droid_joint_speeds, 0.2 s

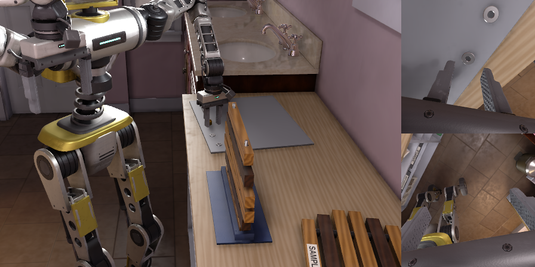R joints -7 123 29 111 -52 95 -147, 336 -322 437, 0 0 -100, 0 -100 0, 110. L joints 65 107 -114 133 -122 51 14, 168 400 63, 0 0 -100, -37 -93 0, 37. Torso joints 467. Base. Camera 1054 -799 778, -55 70 -46, 78 62 1

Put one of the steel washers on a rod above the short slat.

[0.00, 0.00, 0.00, 0.00, 0.00, 0.00, 0.00, 0.00, -0.07, -0.26, -0.21, -0.21, -0.24, -0.23, 0.24, 0.66, 0.000, 0.000, 0.000, 0.00]
